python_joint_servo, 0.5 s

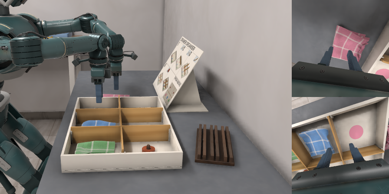R joints 105 58 -102 114 -83 87 -124, 418 -251 911, 1 0 -100, 3 100 0, 52. L joints 98 6 -103 77 -84 92 -110, 484 18 880, 0 21 -98, 1 -98 -21, 43. Torso joints 314. Base. Camera 467 -1467 1321, 10 94 -32, 100 -10 2
right.servo_j([1.832, 1.019, -1.789, 1.983, -1.451, 1.515, -2.160])
right.gripper.move(0.052)
left.servo_j([1.719, 0.107, -1.798, 1.343, -1.459, 1.600, -1.921])
left.gripper.move(0.043)
torso.move(0.314)
base.move(0.000, 0.000, 0.000)

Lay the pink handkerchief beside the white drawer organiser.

right.servo_j([1.775, 0.714, -1.765, 1.880, -1.453, 1.471, -1.970])
left.servo_j([1.734, 0.636, -1.778, 1.697, -1.462, 1.462, -2.090])
